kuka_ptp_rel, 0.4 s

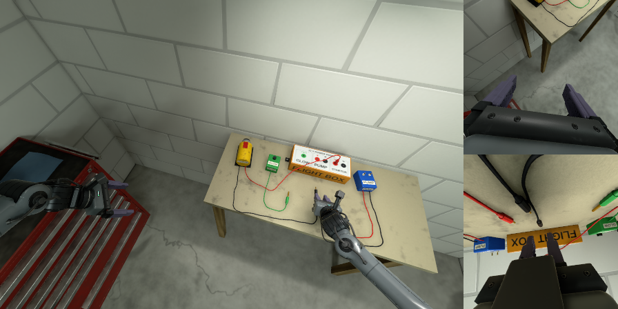R joints -13 37 -16 87 15 -33 -130, 466 -481 65, 68 -35 -64, 45 89 0, 26. L joints 79 50 -103 73 -43 24 -143, 588 277 230, 16 -54 -82, -98 -16 -9, 94. Torso joints 759. Base. Camera 229 -18 921, 54 -14 -83, -25 -97 0

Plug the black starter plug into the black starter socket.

R: PTP_REL {A1 1.80, A2 -0.19, A3 -0.29, A4 -2.40, A5 -1.28, A6 1.19, A7 0.16}
L: PTP_REL {A1 0.03, A2 -0.08, A3 0.01, A4 -0.11, A5 -0.01, A6 0.04, A7 0.00}
